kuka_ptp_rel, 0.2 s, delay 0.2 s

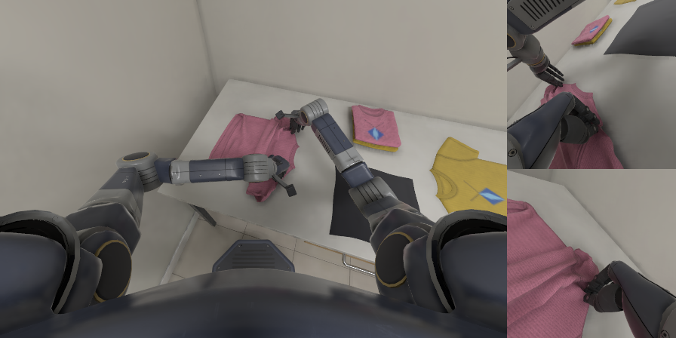R joints 28 47 -56 71 21 -65 28, 637 -180 825, 0 0 -100, 100 -2 0, 0, tips 16 41 125, 21 52 126, 7 49 126, -12 47 122, -28 49 109. L joints 15 56 -96 101 27 -66 51, 392 -93 827, 0 0 -100, -75 66 0, 0, tips 15 -42 124, 22 -53 126, 3 -50 126, -13 -47 122, -28 -49 109. Torso joints 565. Base. Head 0 60. Camera 101 -1 1409, 50 0 -87, 0 -100 0

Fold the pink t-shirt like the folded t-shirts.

R: PTP_REL {A1 0.68, A2 0.81, A3 0.68, A4 1.53, A5 0.85, A6 -1.97, A7 -0.70}
L: PTP_REL {A1 -1.51, A2 1.22, A3 1.78, A4 0.61, A5 1.56, A6 -1.91, A7 -0.25}
